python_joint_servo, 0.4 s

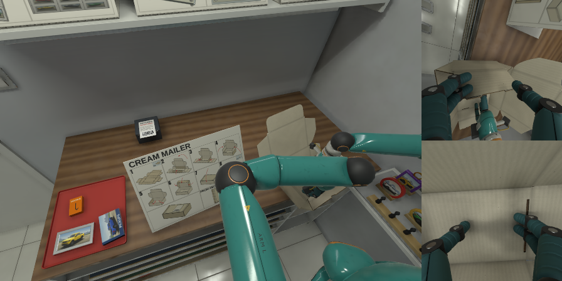R joints 82 70 -81 105 -96 71 -48, 474 -262 860, 8 0 -100, 21 -98 2, 76, tips 0 -47 145, 12 46 146, -12 46 146. L joints 107 21 -74 106 -110 95 122, 406 -96 998, 43 -1 -90, 86 29 41, 69, tips 0 44 146, 12 -43 147, -12 -41 147. Torso joints 469. Base. Camera 175 320 1605, 62 -20 -76, -30 -96 1
right.servo_j([1.439, 1.219, -1.412, 1.828, -1.683, 1.235, -0.830])
right.gripper.move(0.076)
right.move_thumb(0.000, -0.047, 0.145)
right.move_index(0.012, 0.046, 0.146)
right.move_middle(-0.012, 0.046, 0.146)
left.servo_j([1.864, 0.373, -1.287, 1.844, -1.915, 1.656, 2.137])
left.gripper.move(0.069)
left.move_thumb(0.000, 0.044, 0.146)
left.move_index(0.012, -0.043, 0.147)
left.move_middle(-0.012, -0.041, 0.147)
torso.move(0.469)
base.move(0.000, 0.000, 0.000)

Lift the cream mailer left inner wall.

right.servo_j([1.422, 1.206, -1.424, 1.819, -1.708, 1.212, -0.824])
right.gripper.move(0.081)
right.move_thumb(0.000, -0.052, 0.146)
right.move_middle(-0.012, 0.047, 0.148)
left.servo_j([1.854, 0.405, -1.163, 1.670, -1.703, 1.633, 1.897])
left.gripper.move(0.041)
left.move_thumb(0.000, 0.025, 0.143)
left.move_index(0.012, -0.028, 0.145)
left.move_middle(-0.012, -0.026, 0.145)
torso.move(0.468)
